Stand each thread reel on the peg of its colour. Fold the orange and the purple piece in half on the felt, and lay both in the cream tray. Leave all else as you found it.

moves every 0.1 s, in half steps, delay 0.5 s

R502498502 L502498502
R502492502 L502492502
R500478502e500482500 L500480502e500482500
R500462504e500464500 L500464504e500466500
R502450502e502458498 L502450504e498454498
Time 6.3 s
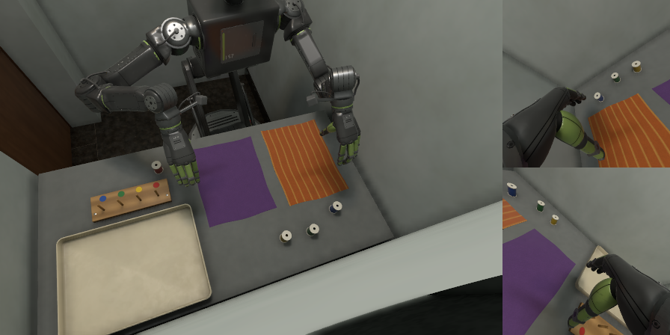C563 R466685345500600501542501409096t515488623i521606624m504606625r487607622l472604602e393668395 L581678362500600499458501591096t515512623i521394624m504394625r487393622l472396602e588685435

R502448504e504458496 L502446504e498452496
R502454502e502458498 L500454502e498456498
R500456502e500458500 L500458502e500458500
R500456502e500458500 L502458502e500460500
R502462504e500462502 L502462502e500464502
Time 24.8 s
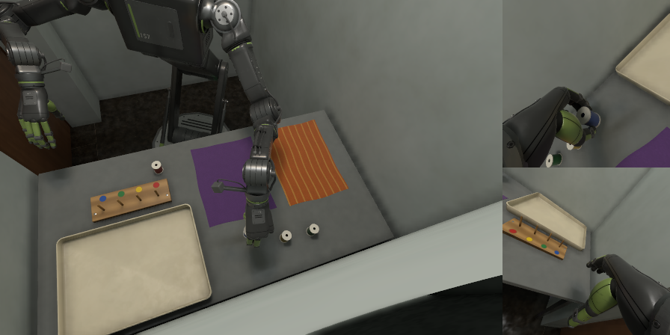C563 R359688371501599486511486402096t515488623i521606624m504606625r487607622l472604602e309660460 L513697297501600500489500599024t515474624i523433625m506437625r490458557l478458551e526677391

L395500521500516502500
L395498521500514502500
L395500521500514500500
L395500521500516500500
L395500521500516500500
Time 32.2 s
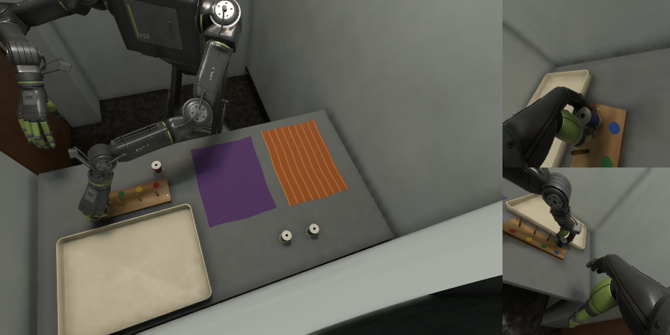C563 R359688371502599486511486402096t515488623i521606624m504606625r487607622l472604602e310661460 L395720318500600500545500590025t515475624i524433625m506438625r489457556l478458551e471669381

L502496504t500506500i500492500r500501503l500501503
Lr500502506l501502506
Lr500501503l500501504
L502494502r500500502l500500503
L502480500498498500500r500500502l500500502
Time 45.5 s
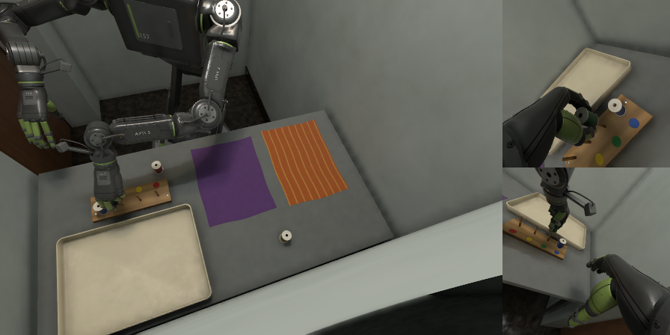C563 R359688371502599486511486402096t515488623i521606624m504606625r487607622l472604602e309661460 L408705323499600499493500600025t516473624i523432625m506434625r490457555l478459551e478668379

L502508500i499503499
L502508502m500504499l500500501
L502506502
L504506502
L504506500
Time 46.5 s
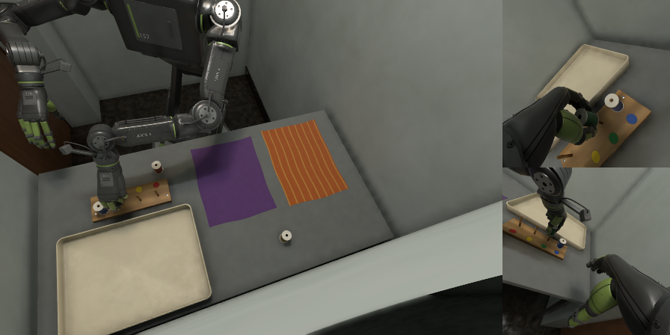C563 R359688371502599486511486402096t515488623i521606624m504606625r487607622l472604602e309661460 L409710324500600501493499600026t517474625i524432625m506434626r489457557l478458551e478670380

L504524502
L502536502
L504540502t498491498i499505499m500504498
L504536502t498490498i499506499m500505498
L504528502t498492498i499505499m500504499
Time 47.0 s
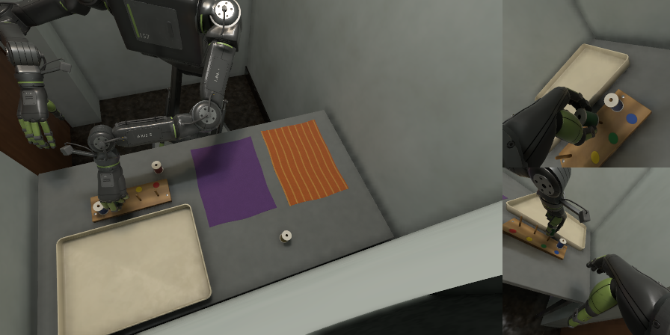C563 R359688371502599486511486402096t515488623i521606624m504606625r487607622l472604602e309661460 L409711324500600501493499600026t517474625i524432625m506434626r489457557l478458551e478670380

L504514502t500498500i500502500m500501500
Lt501501500i500499500m500499500
L504496500t500504500i500497500m500497500
Lt500505500i500495500m500495500
Lt499510500i500489500m500489500r500502504l501502502
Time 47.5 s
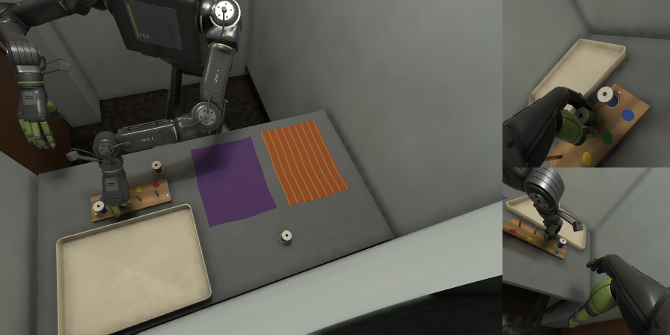C563 R359688371502599486511486402096t515488623i521606624m504606625r487607622l472604602e309661460 L409720324500600501493499600025t516473624i524432625m506435625r489457557l478458551e477674382

L502496502t499508500i500494500r500501504l500501503
Lt499505500r501502506l501502506
Lr500500504
L502496502500502500500r500500502l501500503
L502486502500506500500m501500500r500500502l501500502e507490493
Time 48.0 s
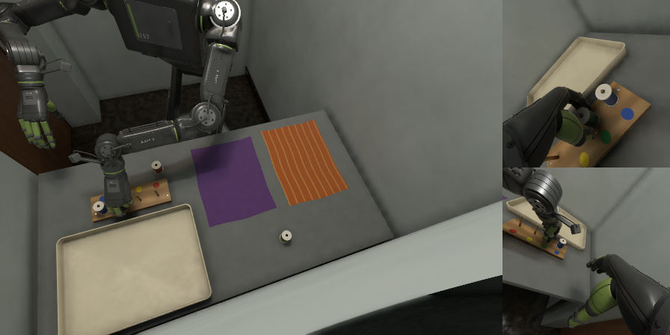C563 R359688371502599486511486402096t515488623i521606624m504606625r487607622l472604602e310661460 L409721324500600501493499600032t517477625i524429625m506431625r489457557l478458551e477675382

L502474500500512500500e513484489
L502456500500522502500
L502444502500528502500r500501501l500500501
L504436504500532500500
L507434509500534500500r500501501
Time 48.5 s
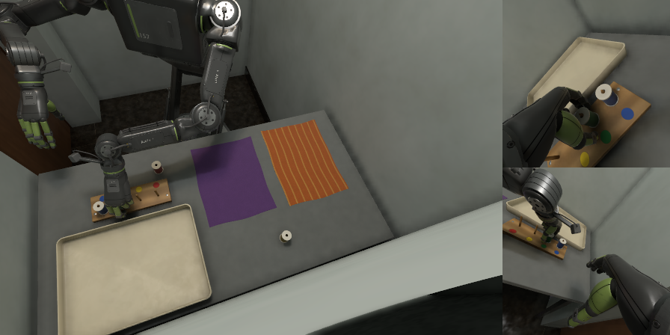C563 R359688371502599486511486402096t515488623i521606624m504606625r487607622l472604602e309661460 L409721324500600501494499600048t516485625i524422625m506422625r490459563l478461558e478675382

L518442524500536502500
L528456539500536502500
L535476550502536500500
L538490556502536500500e568502505
L538500558500534500500e567502509
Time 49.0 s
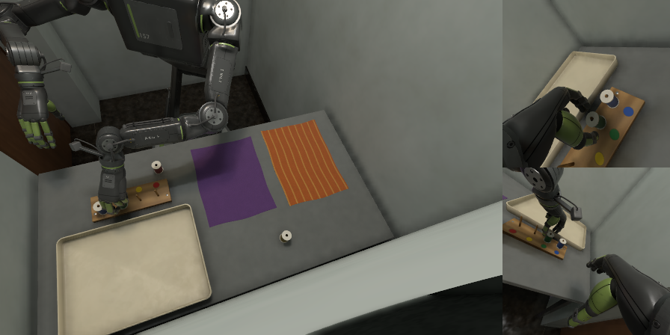C563 R359688371502599486511486402096t515488623i521606624m504606625r487607622l472604602e309661460 L409710324500600500515500599048t515485625i524422625m507422625r490459565l479461559e484670379

L538502558500534500500
L538500558502536500500
L540500557502536500500
L540502557502536500500
L538506556502534502500
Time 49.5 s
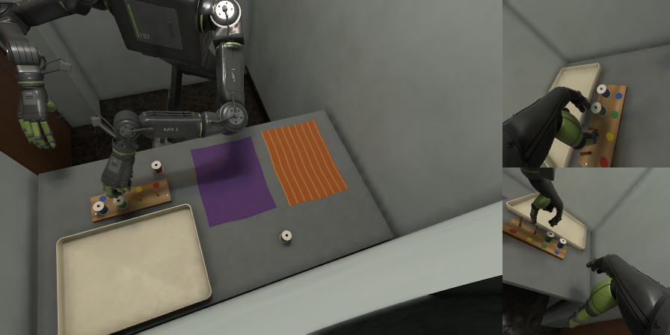C563 R359688371502599486511486402096t515488623i521606624m504606625r487607622l472604602e309661460 L416700335500600500547500588048t515485625i524422625m507422625r490460566l479461560e500668378

L535522552502528502500
L528538543500522500500
L517542528
L509534511
L504520504502500500500
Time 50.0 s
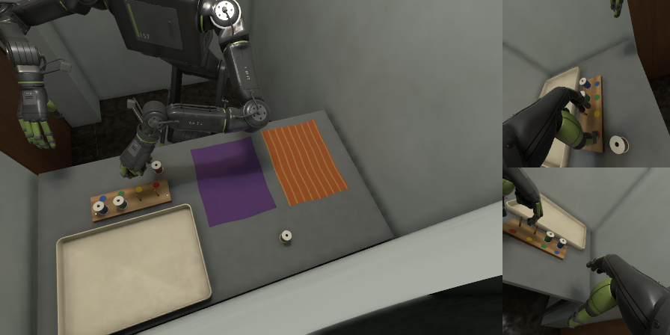C563 R359688371502599486511486402096t515488623i521606624m504606625r487607622l472604602e309660460 L426701350500600499573500568048t515485625i524422625m507422625r490460566l479461560e517669383

L502510502
hold
hold
hold
L502512502
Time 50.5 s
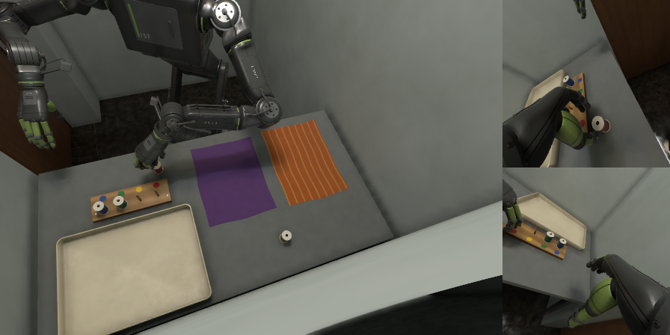C563 R359688371501599486511486402096t515488623i521606624m504606625r487607622l472604602e309660460 L432710360500600500583500555048t515485625i524422625m507422625r490460566l479461560e526673389

L502526504
L501542506
L502550504
L502546502
L502534502
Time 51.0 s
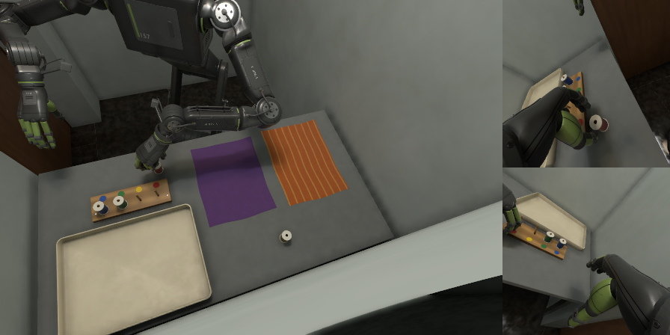C563 R359688371501599486511486402096t515488623i521606624m504606625r487607622l472604602e309660460 L432711360500600500583500555048t515485625i524422625m507422625r490460566l479461560e526673389

L502518502
hold
hold
hold
L500498502t500494500i500505500m500505500
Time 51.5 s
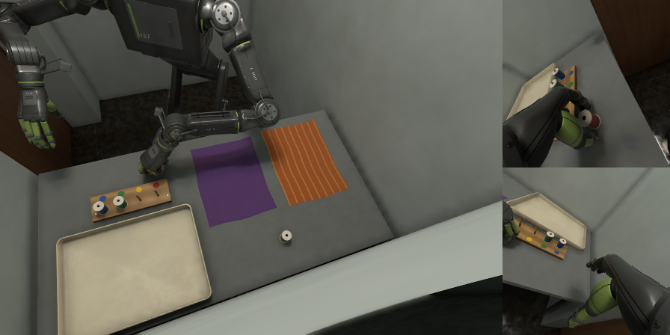C563 R359688371501599486511486402096t515488623i521606624m504606625r487607622l472604602e309660460 L432723360500600501583500555048t515485625i524422625m507422625r490460566l479461560e526678392

L500500502
Li500505500m500505500
L502500502t499495500i500505500m500505500
L502502502t499495500i500504500m500505500
Lt500495500i500504500m500505500
L502502500t500494500i500504500m500505500
Lt500499500i500504500m500501500
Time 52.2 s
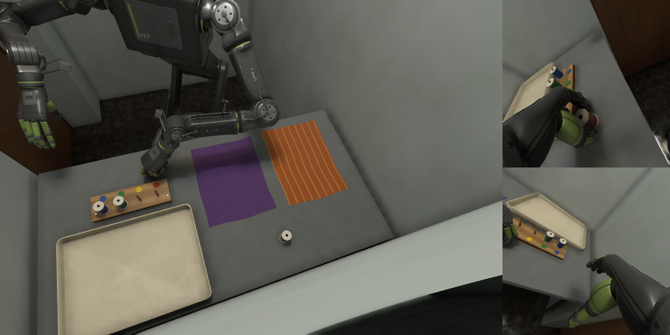C563 R359688371501599486511486402096t515488623i521606624m504606625r487607622l472604602e309660460 L432725360500600500583500555038t516480625i524427625m507426625r490460566l479461560e526679393

L502500502i500504500
Lt500494499i500501500m500503499
Lt501489497i499501499m499505498r500500498l500500498
Lt501488497i499502499r500500497l501500497
Lr500500497
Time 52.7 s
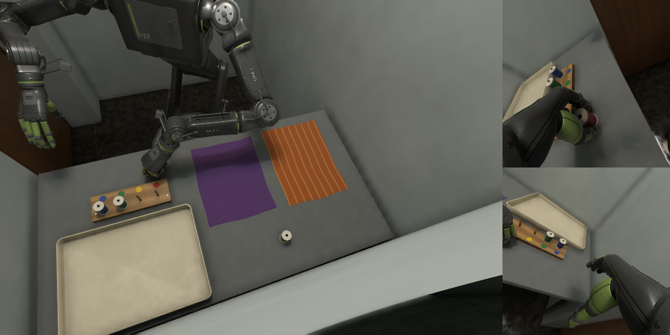C563 R359688371501599486511486402096t515488623i521606624m504606625r487607622l472604602e309660460 L432726360500600500583500555027t515475625i524433625m507432626r490460566l479461560e526679393

Li500504499m500506498r500500497l501499497
Lr500500497
L500500500r500500497l500500498
Li499504499r500500497l500500498
Ll500500498
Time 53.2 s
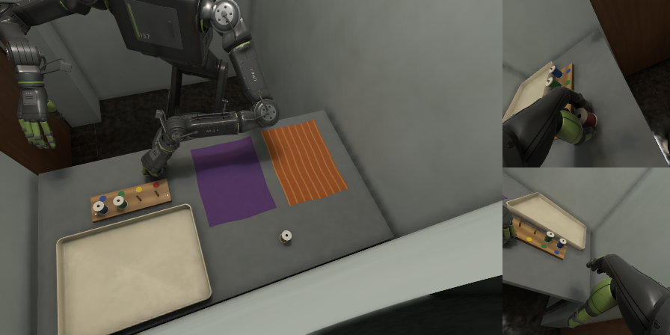C563 R359688371501599486511486402096t515488623i521606624m504606625r487607622l472604602e309660460 L432726360500600500583500555026t515473624i524433625m506432625r490460564l479461557e526679393

Lr500499498l500499498
Lr500499498l500499498
L502494502500498500500t500489497
L502486500500492500500r500499499l500499499
L502472500498484500500i499505499l500499499
L500460502498476500500m500507498r499499499e493494491
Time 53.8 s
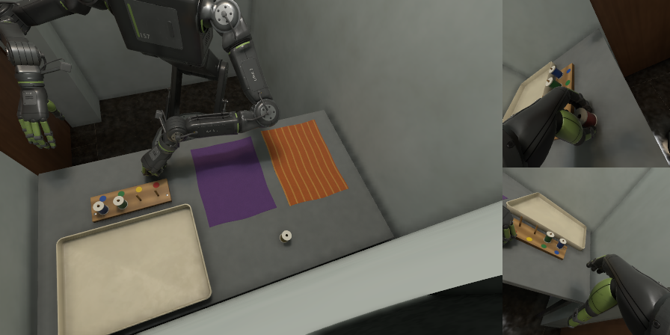C563 R359688371501599486511486402096t515488623i521606624m504606625r487607622l472604602e309660460 L432726360500600500583500555026t515474624i524434625m506432625r490460559l479460553e526679393

L500450502500472500500t501488497r499499499
L502444500500468500500r499499499
L502442500500466500500r500499499
L502444498500464500500
L503446490500464498500
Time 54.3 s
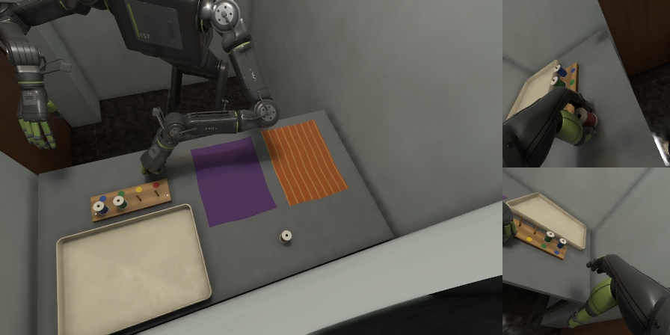C563 R359688371502599486511486402096t515488623i521606624m504606625r487607622l472604602e309660460 L432722360500600500578500562026t515473624i523434625m506432625r490459557l478458551e526679393

L504450482500466498500
L507460469500466498500
L509474457500466500500
L509484451498466500500
L512492449498466498500
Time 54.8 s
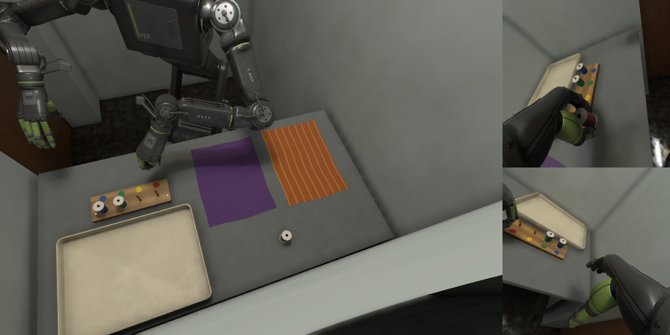C563 R359688371501599486511486402096t515488623i521606624m504606625r487607622l472604602e309660460 L432708360499600500555500583025t515473624i523434625m506432625r490457556l478458551e521678390

L512496449500466500500
L512496447500466500500e477490487
L512500449498468500500e477490487
L511508453498470500500
L510516465498478500500
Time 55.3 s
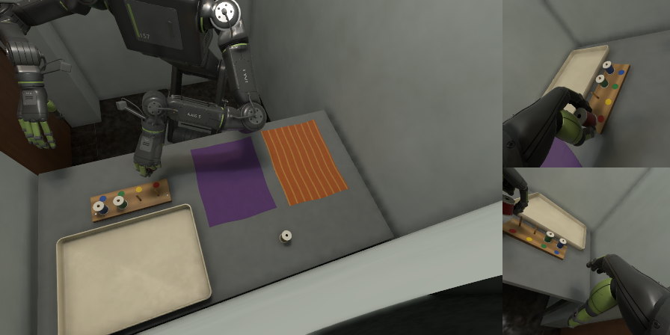C563 R359688371501599486511486402096t515488623i521606624m504606625r487607622l472604602e309660460 L433700349500600500525500597025t515473624i523434625m506432625r490457556l478458551e513676385

L506522481
L503522494500498500500
L502514498
L502504500
Lt500488498i500505499
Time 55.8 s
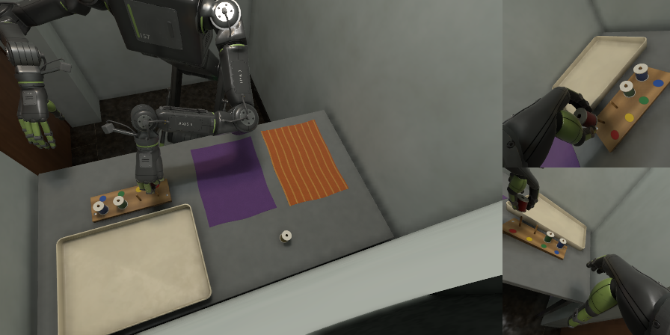C563 R359688371502599486511486402096t515488623i521606624m504606625r487607622l472604602e309661460 L436701335500600500496500600025t515473624i523434625m506432625r490457556l478458551e507674382

hold
hold
hold
L502500502
L502506502
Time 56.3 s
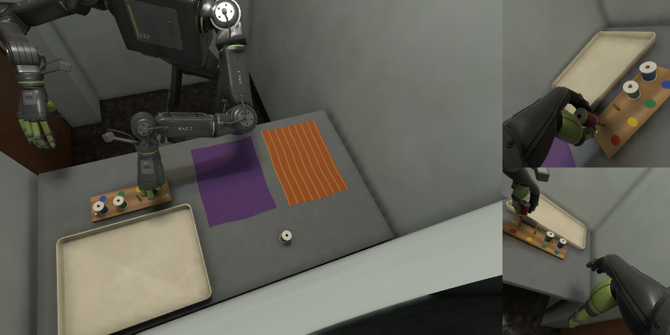C563 R359688371502599486511486402096t515488623i521606624m504606625r487607622l472604602e309661460 L436705333500600500493500600025t515473624i523434625m506432625r490457556l478458551e506676383

L502510504
L502510504
L502508502
L502508500
L502508500
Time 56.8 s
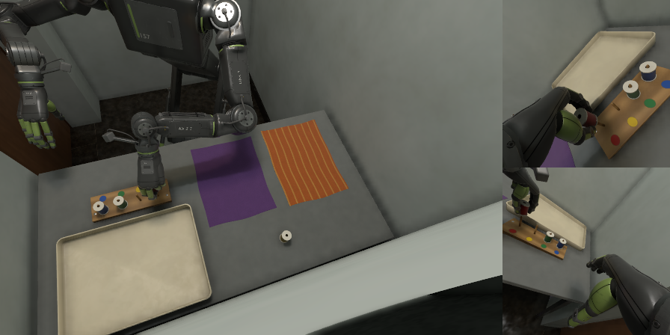C563 R359688371501599486511486402096t515488623i521606624m504606625r487607622l472604602e309661460 L436706333500600500493500600025t514473625i524434625m506432625r490457556l478458551e506676383

L502508502
L502506502
L502506502
hold
hold
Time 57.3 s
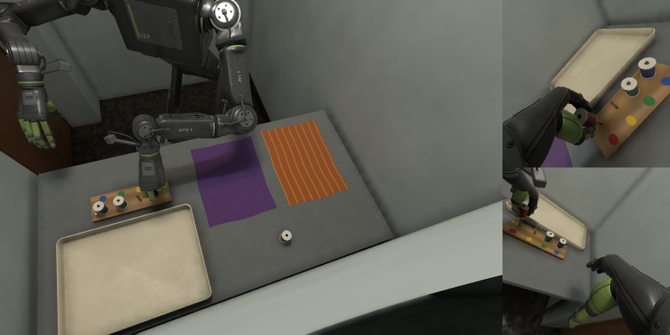C563 R359688371502599486511486402096t515488623i521606624m504606625r487607622l472604602e309661460 L436709333500600500493500600025t514473625i524434625m506432625r490457556l478458551e506677384

hold
L502508500
L502522500
L504534502
L504538502
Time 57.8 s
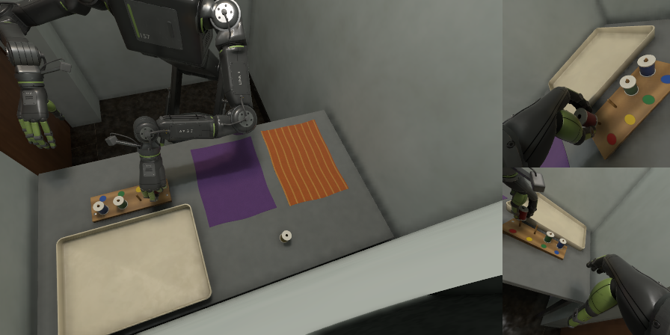C563 R359688371502599486511486402096t515488623i521606624m504606625r487607622l472604602e309661460 L436711333500600500493500600025t514473625i524434625m506432625r490457556l478458551e506678384

L504536502
L502528502t501491498i499504499m500505499
Lt500497500i500501500m500502500
Lt500501500i500499500m500499500
Lt500503500i500497500m500497500
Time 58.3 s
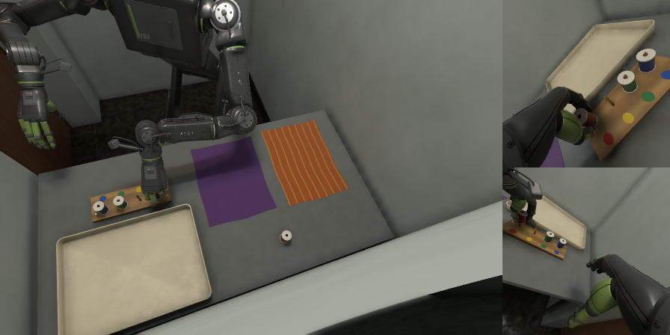C563 R359688371502599486511486402096t515488623i521606624m504606625r487607622l472604602e309661460 L436717333500600500493500600025t514473625i524434625m506432625r490457556l478458551e506680386

L502496500t500505500i500495500m500495500
Lt500511499i500489500m500489499r500500503l500502504
Lt500508499i500492500m500493499r500501503l500501503
L502496502r500502507l501502506
Lt501501500r500501504
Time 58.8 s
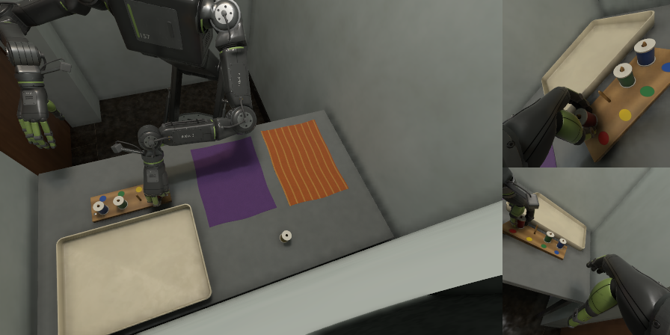C563 R359688371502599486511486402096t515488623i521606624m504606625r487607622l472604602e309661460 L436722334500600500493500600028t514475625i524433625m506431626r490457556l478458551e506682387

L502494500l500500503
L502482500r500500502l500500502e503488492
L502464502
L504438500r500500502
L508418499r500500502l501500501
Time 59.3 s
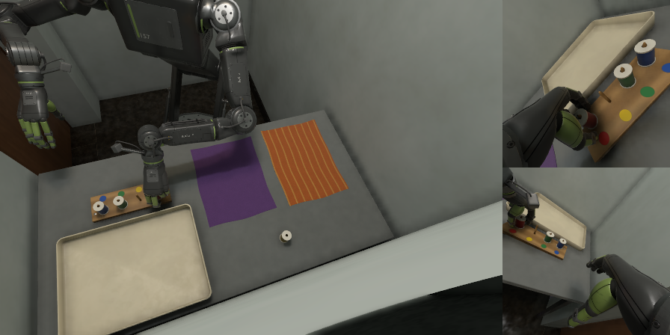C563 R359688371502599486511486402096t515488623i521606624m504606625r487607622l472604602e309661460 L436721333500600500493500600047t514484624i524423625m506422625r490459561l478461556e506682387

L533420492
L560436484
L583464477r500501501e566474505
L596488472
L602498471
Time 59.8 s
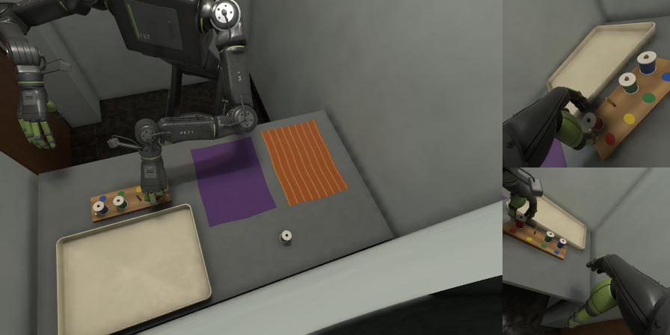C563 R359688371502599486511486402096t515488623i521606624m504606625r487607622l472604602e309661460 L436714333500600500493500600047t515485624i524423625m506422625r490459564l478461558e506679385

L600500471
L600500473
L600500471
L600500471e559476531
L598498472
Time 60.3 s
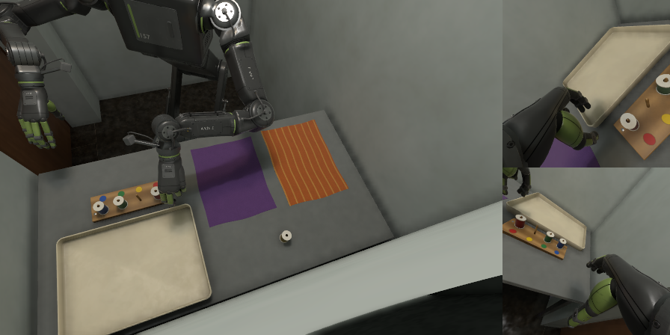C563 R359688371502599486511486402096t515488623i521606624m504606625r487607622l472604602e309661460 L456700328500600500493500600047t515485624i524423625m506422625r490460566l479461559e519672385

L600498473
L600500473
L600500471
L598498470500500502500
L598498472
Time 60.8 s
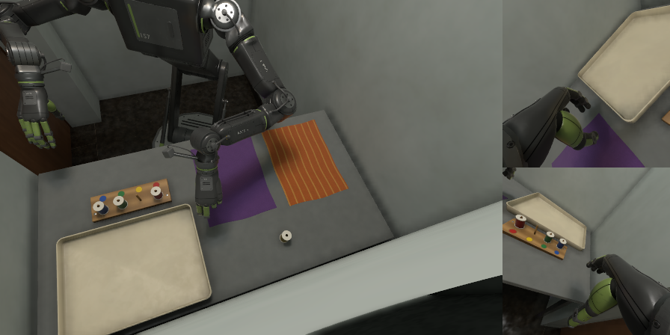C563 R359688371501599486511486402096t515488623i521606624m504606625r487607622l472604602e309660460 L483701319500600500494500600047t515485624i524423625m506422625r490460566l479461559e537668393

L600500473
L598500472
L596498472
L598498472
L595502474
